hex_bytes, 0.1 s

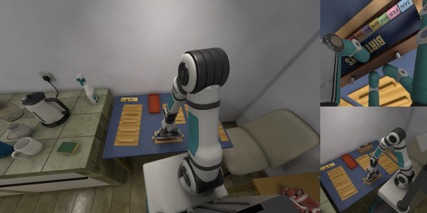R 60 790 408, -1 100 0, -8 0 100, 29, tips 0 -23 132, 99 -32 140, 13 18 132, -13 18 132, -95 -32 143. Base. Camera 844, 0 77 64, 100 0 0

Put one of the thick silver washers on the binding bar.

8017FF799800800800D00800800800800800800800800800800800800800800800800800800
